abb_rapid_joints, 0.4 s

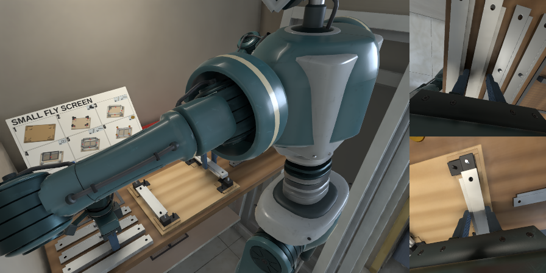R joints 85 9 -121 104 -104 61 -73, 331 -3 876, 0 0 -100, -13 -99 0, 33. L joints 58 79 -98 108 -111 55 -61, 321 401 845, 0 0 -100, 99 -12 0, 39. Torso joints 499. Base. Camera -208 524 1479, 61 -58 -54, -71 -71 -4
T_ROB_R: MoveAbsJ [84.9,9.3,-121.2,104.2,-104.5,60.6,-72.6], vmax, fine, tool0;
T_ROB_R: g_MoveTo 32.9;
T_ROB_L: MoveAbsJ [57.9,79.0,-97.9,108.3,-111.0,55.3,-60.7], vmax, fine, tool0;
T_ROB_L: g_MoveTo 38.9;
Set_torso [499.0];
Set_base [0.0,0.0,0.0];

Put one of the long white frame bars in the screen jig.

T_ROB_R: MoveAbsJ [81.9,8.3,-122.8,101.4,-106.8,58.9,-72.6], vmax, fine, tool0;
T_ROB_R: g_MoveTo 23.0;
T_ROB_L: MoveAbsJ [56.9,77.9,-98.3,106.9,-111.7,54.0,-60.5], vmax, fine, tool0;
T_ROB_L: g_MoveTo 22.9;
